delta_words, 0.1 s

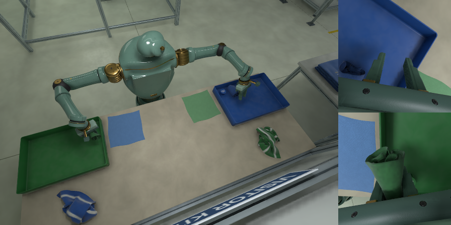R -454 967 331, 0 100 0, -82 0 -58, 22. L 573 920 612, 26 91 -33, -77 -1 -63, 36. Base. Camera 1094, 4 89 46, 100 -4 0

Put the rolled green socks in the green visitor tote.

R left 42 down 3 away 1 cw 6 close 2 L right 0 B500500500
